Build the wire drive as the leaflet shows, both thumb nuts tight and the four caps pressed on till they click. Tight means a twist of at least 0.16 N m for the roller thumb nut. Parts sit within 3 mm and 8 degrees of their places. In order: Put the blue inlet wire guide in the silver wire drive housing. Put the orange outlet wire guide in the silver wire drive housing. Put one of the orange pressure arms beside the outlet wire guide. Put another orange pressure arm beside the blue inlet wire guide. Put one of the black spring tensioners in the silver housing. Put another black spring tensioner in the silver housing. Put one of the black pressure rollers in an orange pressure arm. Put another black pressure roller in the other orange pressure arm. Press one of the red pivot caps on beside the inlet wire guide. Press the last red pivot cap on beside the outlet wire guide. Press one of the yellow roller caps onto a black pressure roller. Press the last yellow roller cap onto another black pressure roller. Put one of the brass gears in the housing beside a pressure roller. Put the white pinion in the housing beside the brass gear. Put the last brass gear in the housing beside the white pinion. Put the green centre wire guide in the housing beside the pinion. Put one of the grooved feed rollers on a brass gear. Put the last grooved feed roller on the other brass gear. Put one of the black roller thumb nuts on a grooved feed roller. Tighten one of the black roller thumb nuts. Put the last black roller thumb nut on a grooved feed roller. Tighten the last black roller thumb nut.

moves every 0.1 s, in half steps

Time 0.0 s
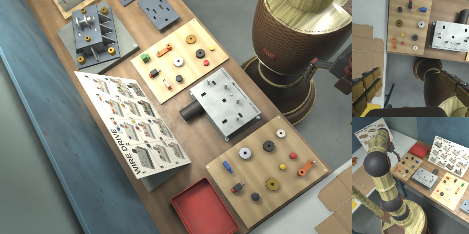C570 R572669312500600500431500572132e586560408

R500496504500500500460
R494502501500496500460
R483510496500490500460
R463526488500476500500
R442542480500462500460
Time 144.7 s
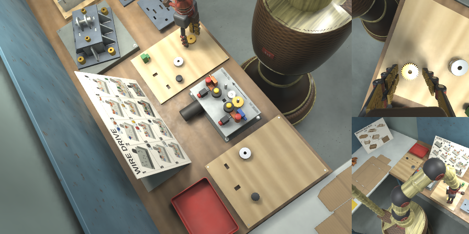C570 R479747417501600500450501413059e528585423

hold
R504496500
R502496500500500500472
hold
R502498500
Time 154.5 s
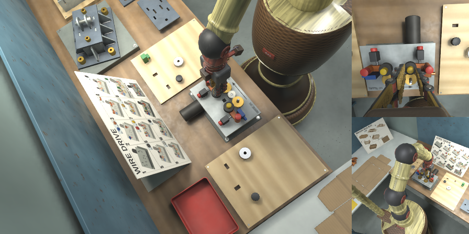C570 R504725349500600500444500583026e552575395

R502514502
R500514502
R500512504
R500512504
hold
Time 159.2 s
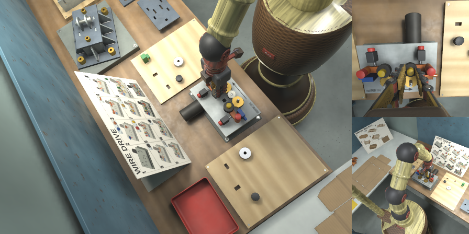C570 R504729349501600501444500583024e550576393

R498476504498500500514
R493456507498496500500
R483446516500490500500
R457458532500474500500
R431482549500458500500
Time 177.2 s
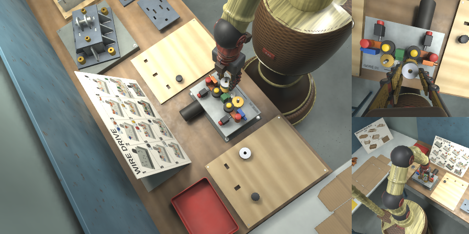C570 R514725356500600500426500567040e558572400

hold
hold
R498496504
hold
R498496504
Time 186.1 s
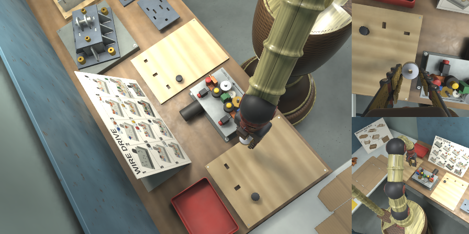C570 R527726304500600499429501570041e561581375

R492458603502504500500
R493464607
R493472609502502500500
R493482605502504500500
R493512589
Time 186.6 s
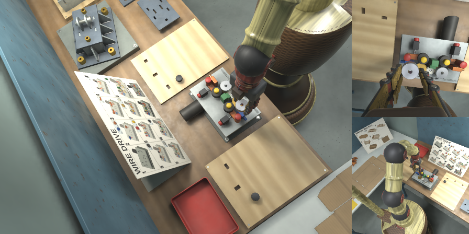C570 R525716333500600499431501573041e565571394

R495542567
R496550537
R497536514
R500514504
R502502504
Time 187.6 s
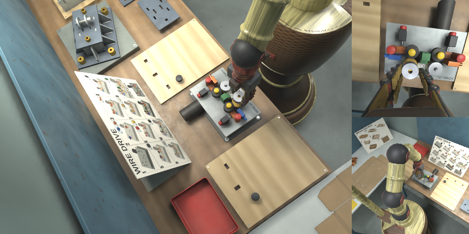C570 R524727342501600500432500573041e561574393

R500506502
R500506502
R500510504
R500518504
R502524504
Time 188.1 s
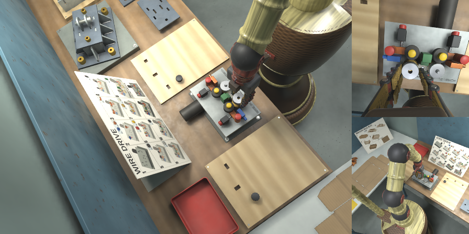C570 R524729342500600500432500573041e560576391

R502520504
R503514506
R503504506
hold
hold
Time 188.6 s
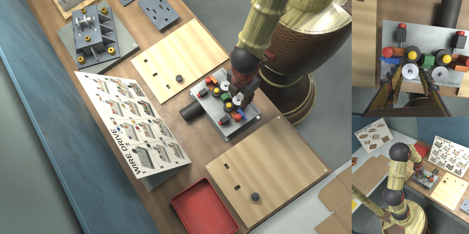C570 R524734341500600500432500573041e558577389

R503498506500500500510
R503498506500500500507
hold
hold
hold
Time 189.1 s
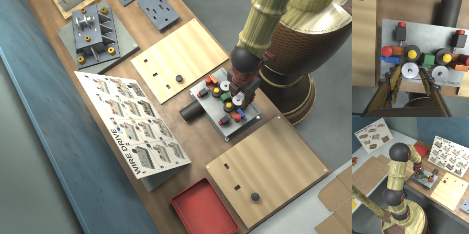C570 R524734342500600500432500573048e558577389

hold
hold
hold
R500486502
R500472502
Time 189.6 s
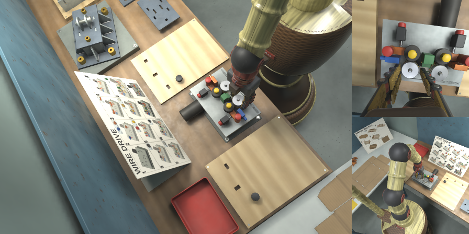C570 R524733341500600500432500573048e559577389

R502448498500498500497
R503432490500492500500
R504434457500474500500
R506452425500458500500
R508482405502446498500
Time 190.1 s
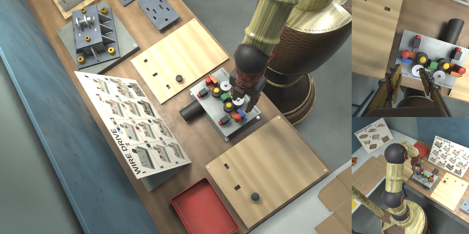C570 R525719331500600500418500557045e564573392

R508504399502442498500
R508514401500442498500
R510514400498442500500
R510510402496442500500
R510512402496442500500
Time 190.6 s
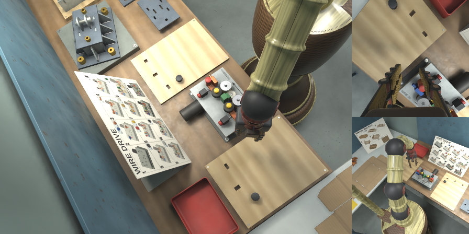C570 R528723304500600501400500508045e561581375

R510512402498442500500
R508514401498444500500
R508512401498444498500
R508512403498442498500
R510512400496442500500
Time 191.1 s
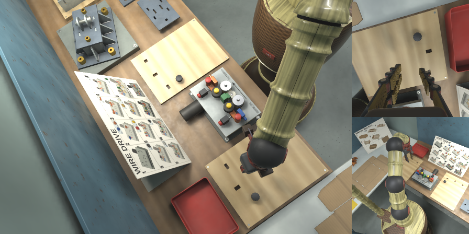C570 R530727278501600502409501458045e560593358

R510514402496444500500
R509520409498446500500
R506526419498452500500
R505532449498468500500
R502528478496486500500
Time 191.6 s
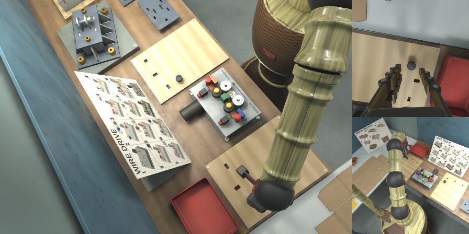C570 R532734258500600502431502427045e560608343

R500516498
R500500504
hold
hold
R500506502
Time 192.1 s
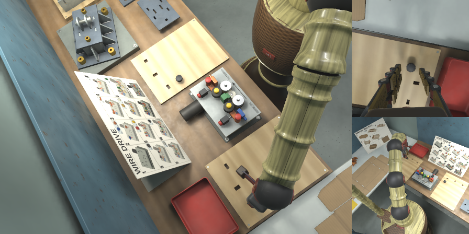C570 R532736258500600500432500426045e560609342

R500514502
R500526504
R498532502
R500530504
R500518504
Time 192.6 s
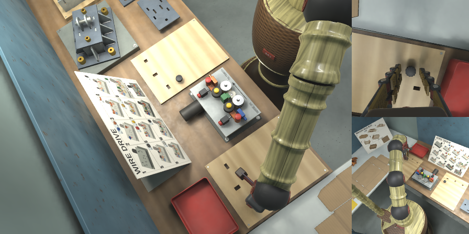C570 R532744258500600501432501427045e559613340

R500504504
hold
R500496502
R500498502500500500473
hold
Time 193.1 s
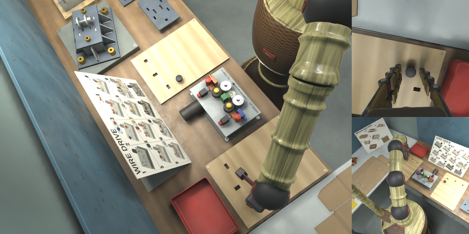C570 R532744258500600500432500427045e559614340

hold
hold
hold
hold
hold
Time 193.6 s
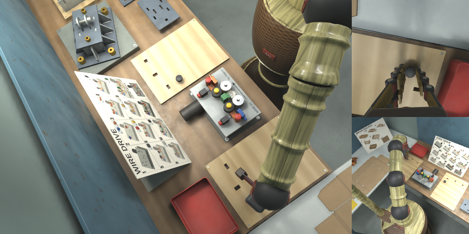C570 R532745258500600501432501427026e559614340

hold
hold
R500496504500500500490
hold
hold
hold
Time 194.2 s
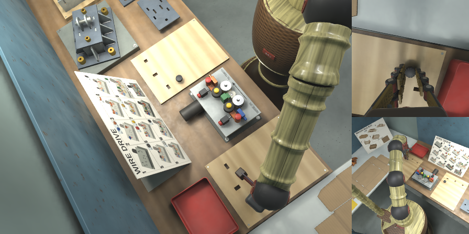C570 R532745258500600501432501427025e559614340

hold
hold
R501482506500498500500
R499468512500494500500
R495458535498484500500
R494458561500472500500
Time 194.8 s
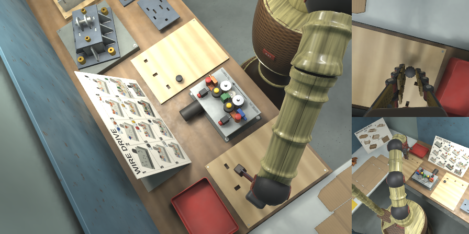C570 R532739262500600500438500421025e559609343

R492460579500466500500
R492462583502462500500
R493466585502460500500
R490468583502460500500
R491468585502460500500
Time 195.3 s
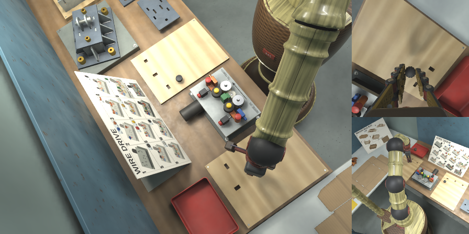C570 R529731283500600500468500405025e560594357

R493466585502460500500
R493466585502460500500
R493466585502460500500
R491468585502460500500
R491466585502460500500
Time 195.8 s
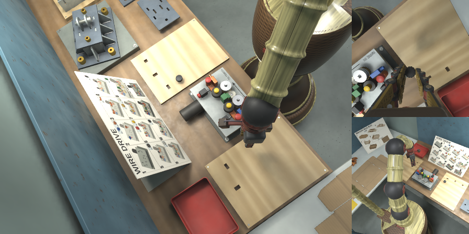C570 R527723304500600500504500400025e561583372

R491468585502460500500
R491466585502460500500
R491466585502460500500
R492468583502460500500
R490472583502460500500
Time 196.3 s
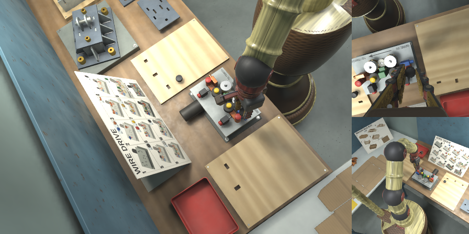C570 R524716325500600500539500408025e564574388

R490482583502462500500
R492508575502466500500
R494536563502472500500
R496546537500482500500
R500538516
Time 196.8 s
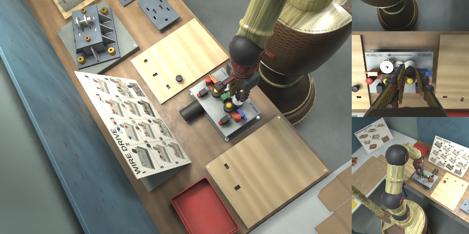C570 R523722340501600500560500420025e563572395

R500518504
R500502504500500502500
hold
R500496504
hold
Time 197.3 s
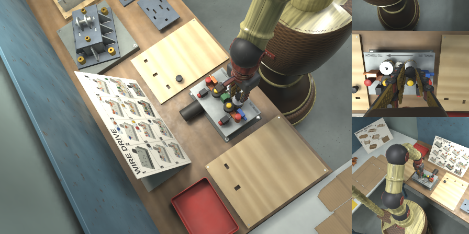C570 R523723340500600500560500420025e563573394

R498504502
R498508502
R498508504
R500504504
R500504504
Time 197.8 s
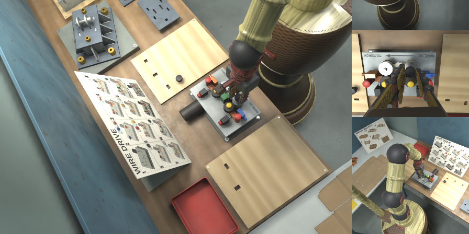C570 R522725340500600500560500420025e562574393

R500506502
hold
hold
hold
R500498504500548500500
